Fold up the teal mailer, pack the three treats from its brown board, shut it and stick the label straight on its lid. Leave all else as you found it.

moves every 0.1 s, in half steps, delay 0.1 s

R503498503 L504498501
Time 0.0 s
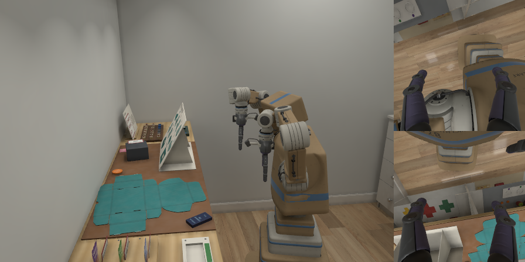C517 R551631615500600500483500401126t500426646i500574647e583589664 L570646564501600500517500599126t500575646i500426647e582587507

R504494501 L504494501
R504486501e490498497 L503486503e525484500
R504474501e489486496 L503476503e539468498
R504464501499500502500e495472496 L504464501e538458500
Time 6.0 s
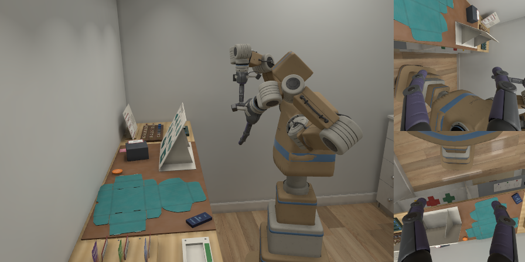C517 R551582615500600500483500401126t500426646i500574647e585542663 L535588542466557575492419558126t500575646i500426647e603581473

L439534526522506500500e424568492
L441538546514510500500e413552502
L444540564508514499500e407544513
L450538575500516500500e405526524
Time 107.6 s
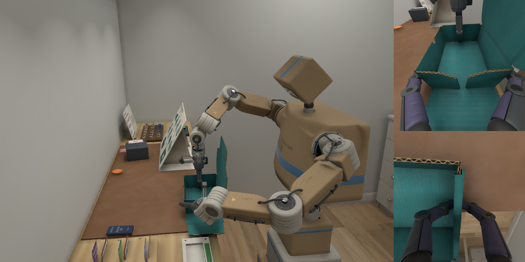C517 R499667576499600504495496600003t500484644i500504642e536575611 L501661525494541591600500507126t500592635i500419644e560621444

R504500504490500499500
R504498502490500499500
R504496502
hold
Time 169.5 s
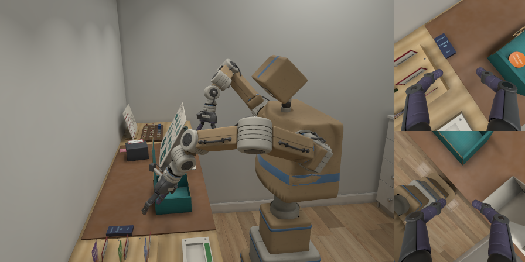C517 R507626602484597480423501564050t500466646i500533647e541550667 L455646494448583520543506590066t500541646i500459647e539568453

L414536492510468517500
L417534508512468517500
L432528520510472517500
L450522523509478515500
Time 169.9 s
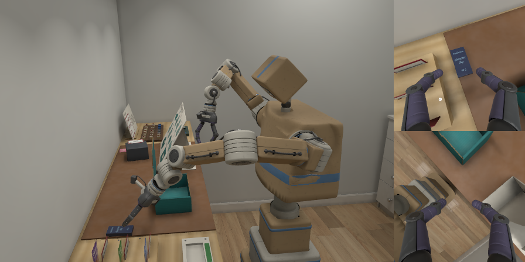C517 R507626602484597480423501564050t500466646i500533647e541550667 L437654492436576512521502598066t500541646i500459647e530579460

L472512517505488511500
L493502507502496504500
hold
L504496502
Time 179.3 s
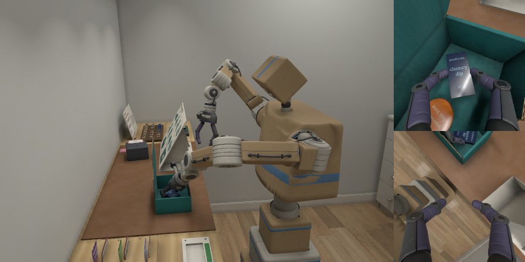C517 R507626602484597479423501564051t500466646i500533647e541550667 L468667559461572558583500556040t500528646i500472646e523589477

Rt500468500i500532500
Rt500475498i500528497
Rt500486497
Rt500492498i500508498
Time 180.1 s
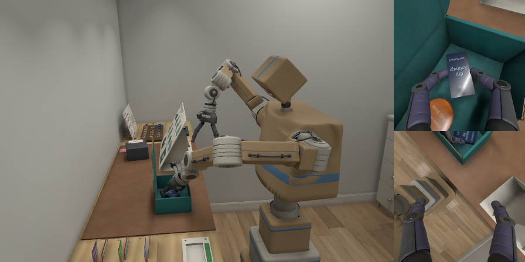C517 R507626602484597480423501564126t500425646i500573647e541550667 L468666559461572558583500556040t500528646i500472646e523589477

R428460479496540504500t500511499i500490499 L502492498t500502500i500498500
R417456482493548505500t500507499i500490499 L502492498t500504500i500496500
R411454489491554507500t500506500i500489500 L502474498t500506500i500494500
R409458501489558509500t500505500i500488500 L502446498
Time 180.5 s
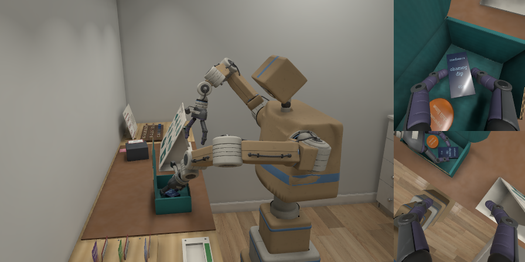C517 R490617599476595482447502585099t500441646i500557647e537547657 L468665559461572558583500556047t500532646i500469647e523587476

R412462516487560511500t500506500i500488499 L504428498
R413464528485564511500t500507500i500488495 L506420501
R418470542483564510500t500508500i500488489e489504485 L512434481498496498500
R422476555481566514500t500508499i500487485 L527452452496490496500
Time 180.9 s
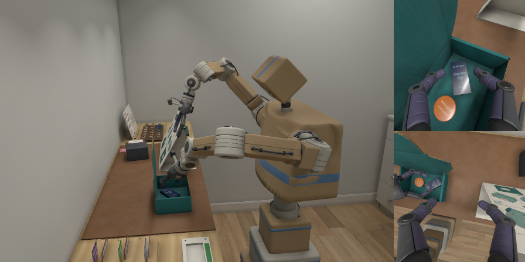C517 R470610603463592486490510599075t500449646i500541644e535547652 L468650558461572557583500556055t500536646i500465647e526577474

R429482566479566514500t500508496i500489489 L541466430497482494500
R434488576474564516500t500508492i500490494 L548468416495476491500
R444494579474560516500t500509490i500490499 L548468414495474491500
R449498588472558515500t500511488i500488500 L548468414493472491500
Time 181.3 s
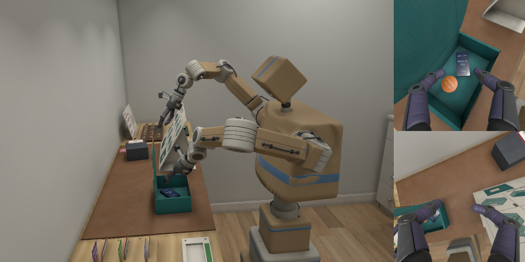C517 R456607616451587491529526592053t500459642i500528631e533550656 L475644545457575551575499566055t500536646i500465647e532571464

R453502590472556515500t500510492i500488500 L549468412493470491500e548458458
R459506592470554515500t500507496i500495500 L549468412493470493500e552458461
R465508591470550515500t500505499i500495500 L548468416495472493500
R469512593470548515500t500505500i500496500 L546470416495472493500
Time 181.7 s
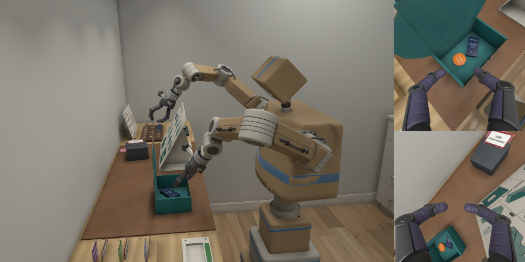C517 R445607636440580496559548565028t500472630i500516631e534556666 L485637526451579537559498581055t500536646i500465647e543562453

R471512594470546517500t500508500 L542472420494476495500
R473514590470542517500t500505499i500499499 L537476431494480497500
R478512578472536515500t500506498i500493496 L527484454496488498500
R484512567477530512500t500504500i500499500 L512494479498494498500
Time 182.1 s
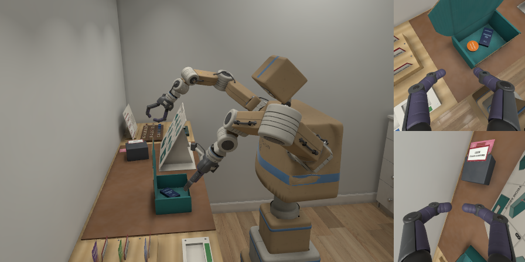C517 R438611656431572501569566529017t500479630i500512631e536565677 L493631509448581526544500590055t500536646i500465647e554558444

R490508543485520509500t500504501i500501501 L505498494
R496502518t500504501
R502496502500502502500t500501499i500499499e500496498
Rt500506496i500489494
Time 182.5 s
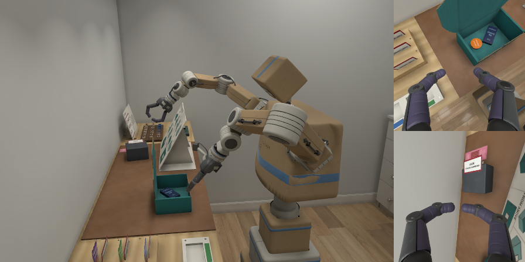C517 R435613667427568504568573510010t500484630i500511630e538570681 L494631506448582524542500591055t500536646i500465647e556558443

Rt500501500i500500501
Rt500501501i500504502
hold
Rt500500501
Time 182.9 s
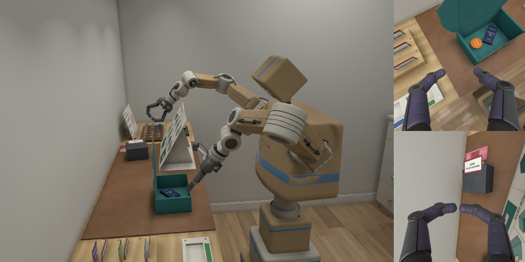C517 R435613667426568504568573510005t500487629i500509630e538569681 L494631506448582524542500591055t500536646i500465647e556558443

hold
hold
B499498502
B497491509
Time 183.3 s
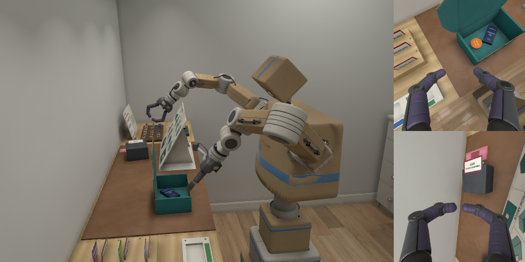C517 R435613667426568504568573510008t500487630i500512630e538569681 L494631506448582524542500591055t500536646i500465647e556558443

R504498500 B493480518
B489470526
B487462534
B485454541
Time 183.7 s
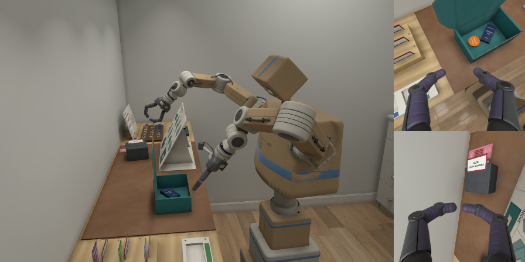C517 R431613666426568500567573514008t500487630i500512630e534569686 L501631510446582521536500593055t500536646i500465647e564557449

B483450545
B482447547
B482445548
B483447547
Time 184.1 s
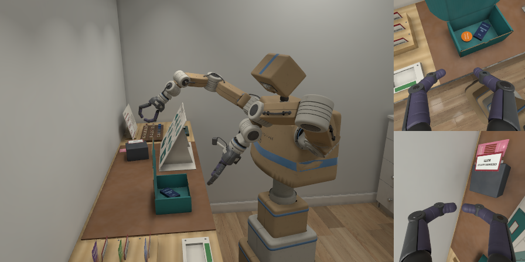C517 R422613666427568488564573524008t500487630i500512630e519569702 L515631522444582512521500598055t500536646i500465647e588558474

B484451544
B486457538
L503500497 B488464531
B490473524
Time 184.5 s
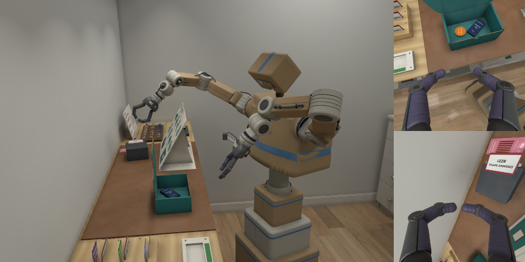C517 R414613665429568480561573531008t500487630i500512630e507569712 L523631533443582505510500600055t500536646i500465647e602558493

B494484515
B497493507
B496494506
B491487512
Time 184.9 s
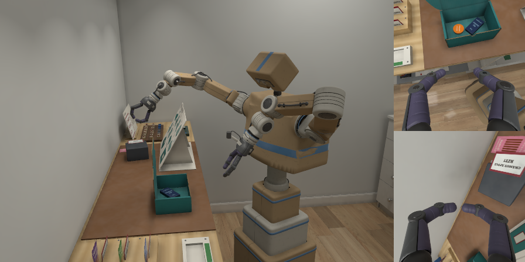C517 R413613663430568477560573534008t500487630i500512630e504569714 L526631535443582504506500600055t500536646i500465647e607558499

B486478521
B480470529
B475463536
B472458541
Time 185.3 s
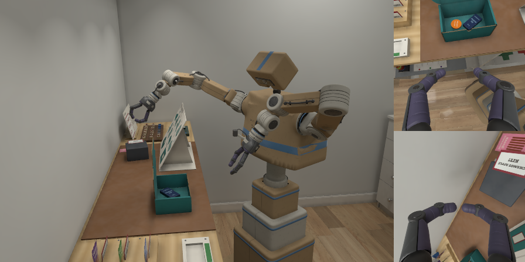C517 R412613663432568473557573537008t500487630i500512630e501569719 L534631543442582500500500600055t500536646i500465647e614557509

B470454545
B469453546
B470453546
B471454544
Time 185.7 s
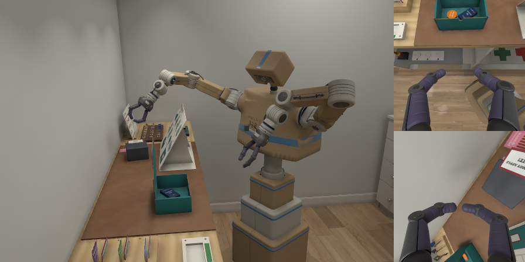C517 R411613661436568464552573545008t500487630i500512630e491569728 L548631558443582492486500599055t500536646i500465647e631558535

B474460539
B477465534
B481473526
B486480519
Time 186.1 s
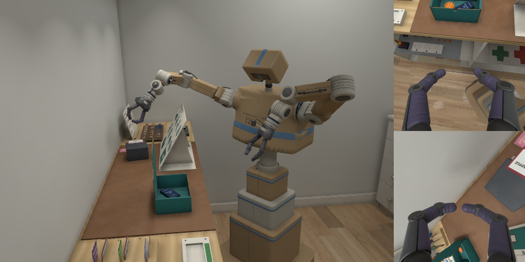C517 R409613660441568456546573551008t500487630i500512630e480569736 L558631574445582485474500597055t500536646i500465647e645558565

B493489510
B497495505
B493493509
B485486517
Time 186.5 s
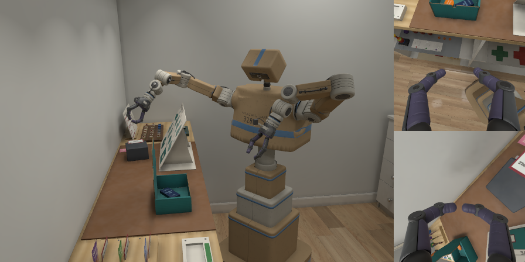C517 R409613658442568455545573552008t500487630i500512630e478569737 L559631577445582484472500596055t500536646i500465647e647558569

B478477526
B472470534
B467465541
B463460546
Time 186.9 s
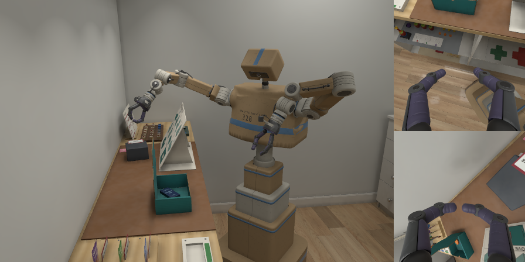C517 R411613658446568450540573555008t500487630i500512630e474569742 L568631589446582479464500593055t500536646i500465647e655557586

B461459548
B460458549
B461458548
B464461544
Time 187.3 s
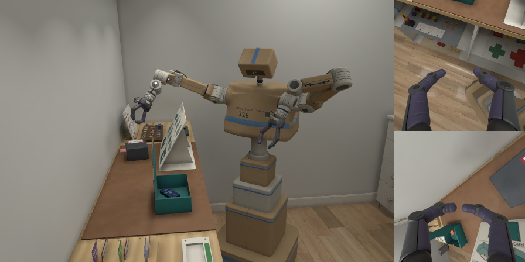C517 R416613655455568442530573561008t500487630i500512630e462569748 L582631613450582471449500586055t500536646i500465647e668558628

B469467538
B475473531
B481480523
B489488513
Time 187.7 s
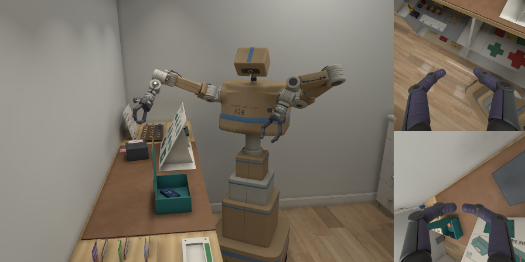C517 R418613654461568438525573564008t500487630i500512630e457569750 L587631627454582466442500581055t500536646i500465647e672558647

hold
hold
hold
hold
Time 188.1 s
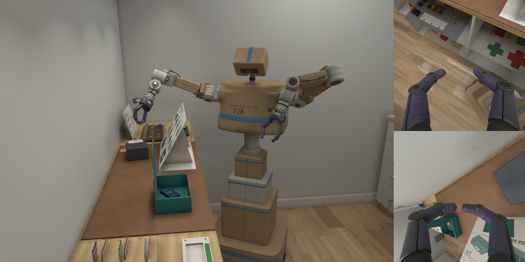C517 R418613653461568437524573564008t500487630i500512630e455569751 L587631629454582466440500580055t500536646i500465647e672558653

hold
hold
hold
hold
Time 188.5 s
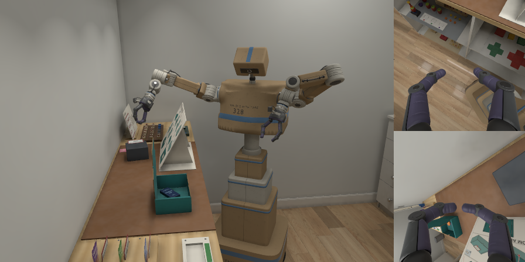C517 R418613654461568437524573564008t500487630i500512630e455569751 L587631630454582466440500580055t500536646i500465647e672558653

R487510536497504493500
R472524571496510484500
R464534589494516476500
R467540590494518470500
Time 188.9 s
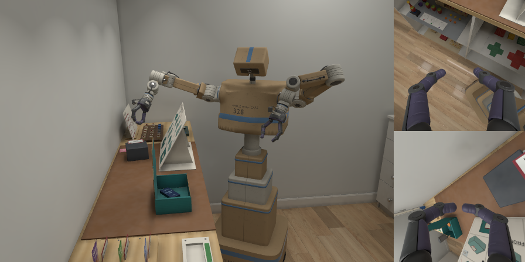C517 R414617663463569438533572561008t500487630i500512630e452573758 L587631630454582466440500580055t500536646i500465647e672558653

R469546591492522466500
R472550588493524464500
R471554586495526463500
R471560584496528460500
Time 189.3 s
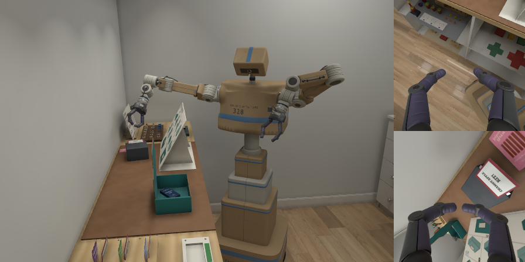C517 R407628683472574439560563549008t500487630i500512630e449583773 L587631630454582466440500580055t500536646i500465647e672558653

R469568576496528460500
R468572568496530460500
R467576555500528463500
R468578542501526467500
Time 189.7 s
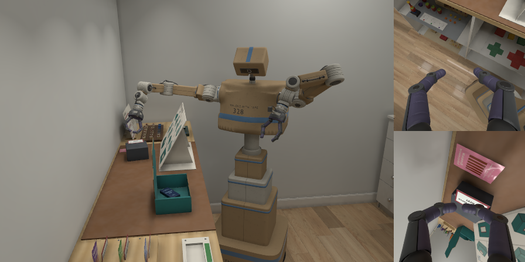C517 R399646700483580442587540529008t500487630i500512630e449592779 L587631630454582466440500580055t500536646i500465647e672558653

R470572526500522474500
R476558510499516483500
R487534505501508491500
hold
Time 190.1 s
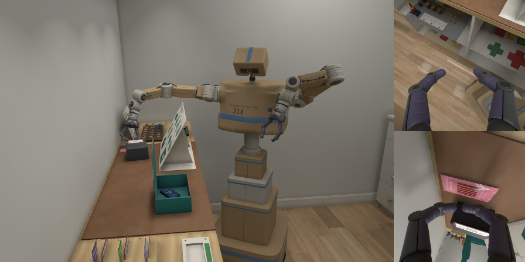C517 R393660703489582444595526518008t500487630i500512630e448593774 L587631629454582466440500580055t500536646i500465647e672558653

hold
hold
hold
hold
R502496499
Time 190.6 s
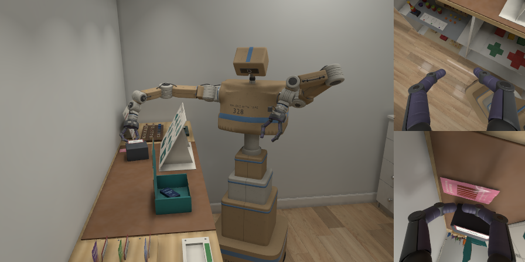C517 R393660704488582444595526518008t500487630i500512630e448593774 L587631630454582466440500580055t500536646i500465647e672558653

hold
R503494501
R503494501500502500500
hold
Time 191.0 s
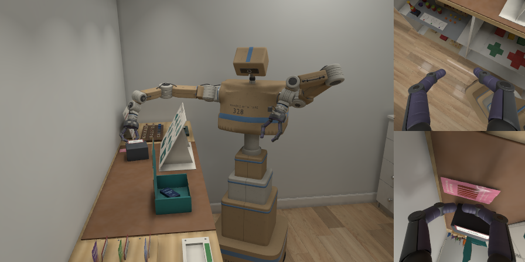C517 R393659703488582444595526518008t500487630i500512630e448593773 L587631630454582466440500580055t500536646i500465647e672558653

hold
R503504486498498501500
R501514467496498500500
R500516459495498498500
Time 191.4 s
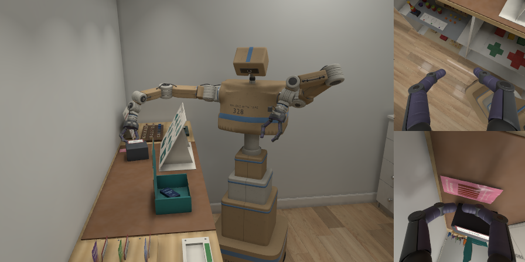C517 R393661700489581443595526518008t500487630i500512630e448594770 L587631630454582466440500580055t500536646i500465647e672558653

R499516461496498500500
R498516466496500500500
R502516469496500500500
R504514474
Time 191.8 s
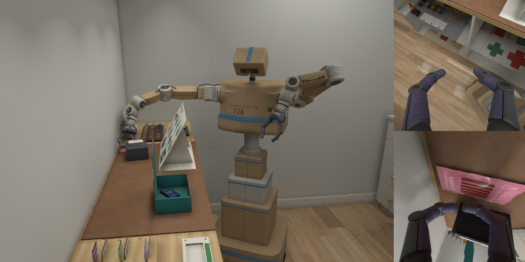C517 R392666691490580440595525518008t500487630i500512630e447596763 L587631630454582466440500580055t500536646i500465647e672558653

R506512482
R505514491
R502512499
R500506511503502501500
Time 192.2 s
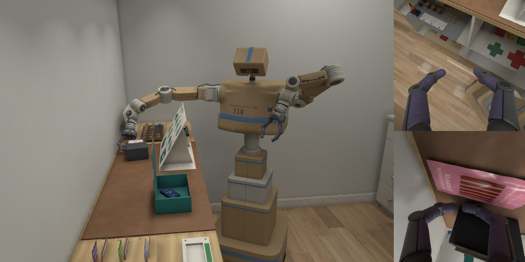C517 R392669689490579440595526518008t500487630i500512630e448598760 L587631630454582466440500580055t500536646i500465647e672558653

R502500519507502501500
R501496523510502502500
R502496525510502502500
R504496529510504504500
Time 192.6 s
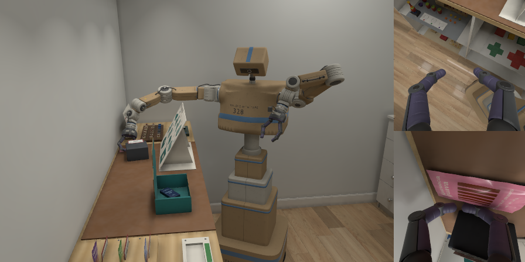C517 R392670693488582444595526518008t500487630i500512630e447597761 L587631630454582466440500580055t500536646i500465647e672558653

R505496533512504503500
R506496534514504503500
R508496534514502503500
R508496534512502503500
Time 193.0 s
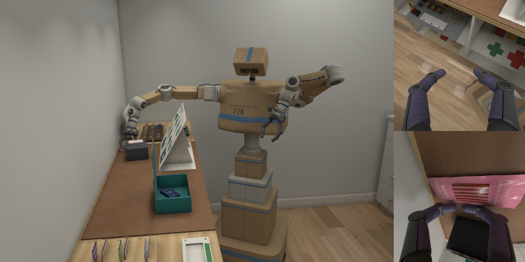C517 R392670699485587453595526518008t500487630i500512630e447595764 L587631630454582466440500580055t500536646i500465647e672558653

R506494530512504502500
R506482515509504501500
R504472500507502501500
R505478496
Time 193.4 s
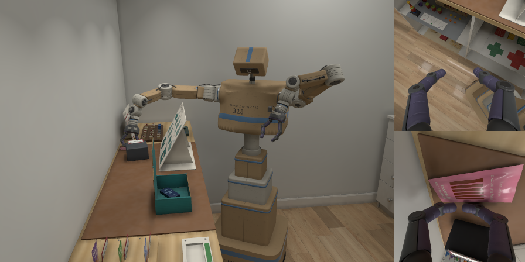C517 R393668704483590459595526517008t500487630i500512630e448593767 L587631630454582466440500580055t500536646i500465647e672558653

hold
hold
hold
hold
R511478515508476514500t500494500i500506500
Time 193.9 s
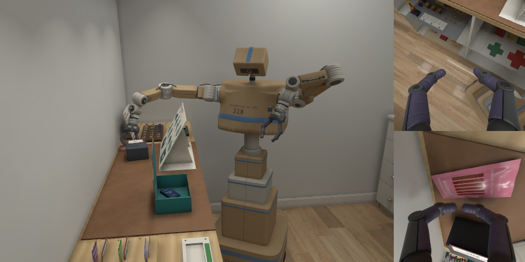C517 R393667704483590461595526518008t500487630i500512630e448592765 L587631630454582466440500580055t500536646i500465647e672558653

R516460528516454528500t500483500i500518500
R515464530520444533500t500478505i500523506
R511476526522442532500
R506486519524442531500
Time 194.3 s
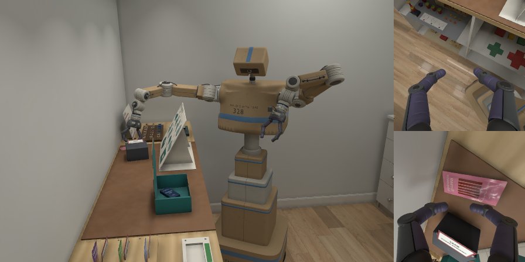C517 R395661709477591465577539551046t500468633i500530634e448590772 L587631630454582466440500580055t500536646i500465647e672558653

R504490514524442531500
R503492512526440530500t500499501
R502492510527442528500e498506496
R501494508529442527500e499504492
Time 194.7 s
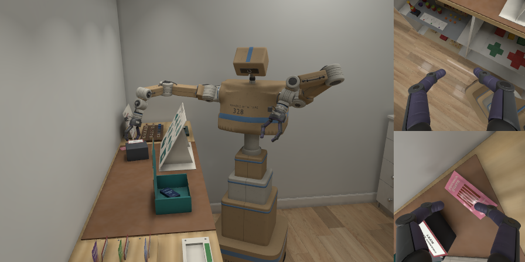C517 R395659712471591471537539585056t500464636i500536636e448590774 L587631630454582466440500580055t500536646i500465647e672558653

R501496508529442527500
R500492504531440526500
R500494504533442525500
R499494503532442523500
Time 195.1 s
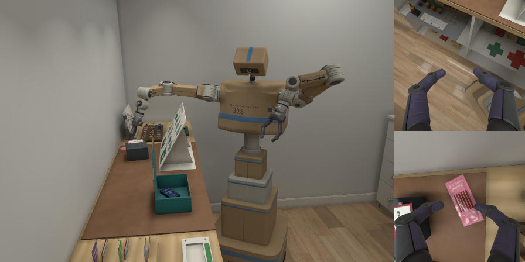C517 R394659713465591477490521597056t500463636i500536636e448590774 L587631630454582466440500580055t500536646i500465647e672558653

R499492503531446522500
R501492502519466514500
R503494501506488504500
hold
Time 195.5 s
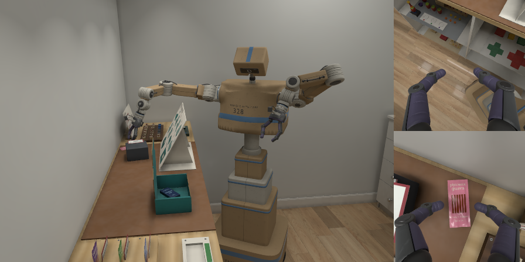C517 R393658714460590482458500591056t500463636i500536636e448589772 L587631630454582466440500580055t500536646i500465647e672558653

hold
R504520500
R504540498
R502538499
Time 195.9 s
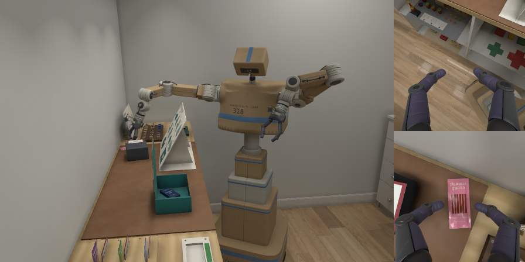C517 R394662713460590482458500591056t500463636i500536636e448589772 L587631630454582466440500580055t500536646i500465647e672557653

R500526500
R501520502
R501518502
hold
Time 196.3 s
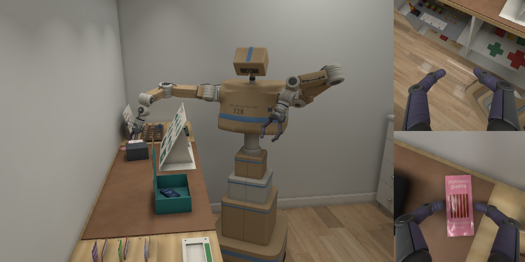C517 R393669713460590482458500591056t500463636i500536636e448592771 L587631630454582466440500580055t500536646i500465647e672558653

R503500501
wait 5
R503498501i500501500
R503500501
Rt500499500
hold
hold
R503502501t500504496i500495495
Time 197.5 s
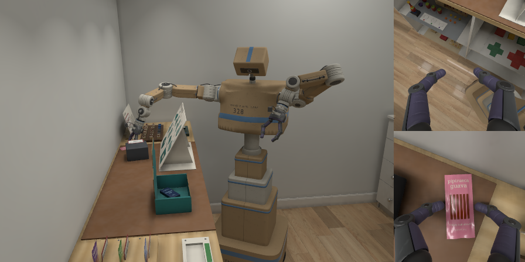C517 R393669713460590481458500591056t500464635i500536636e448592771 L587631630454582466440500580055t500536646i500465647e672557653

Rt500505495
R503500503i500495496
Ri500496498
Ri500496499
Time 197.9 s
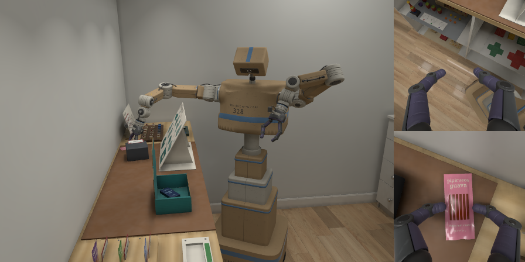C517 R393670713461590482458500591046t500468631i500531631e448592771 L587631630454582466440500580055t500536646i500465647e672558653

R503496501i500498500
R503500501t500500502i500497499
R503502501t500503502i500494498
R503502501i500493498
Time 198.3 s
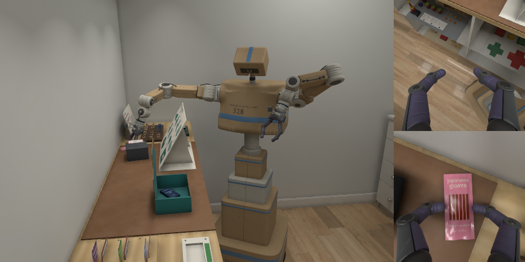C517 R393670713460590481458500591047t500467632i500530631e448592771 L587631630454582466440500580055t500536646i500465647e672558653

Rt500504499
Ri500492498
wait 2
R503492501
R503484503
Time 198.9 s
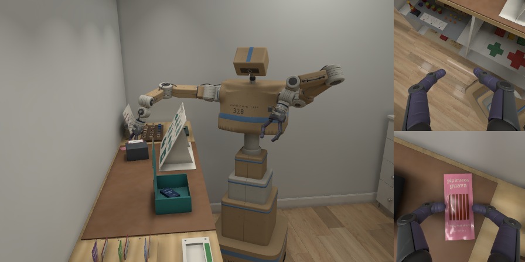C517 R393670713460590481458500591046t500467632i500530631e448592771 L587631630454582466440500580055t500536646i500465647e672558653

R507460512498496505500
R511438521496492510500
R516424522495486513500
R521418513495482513500t500505497i500493498
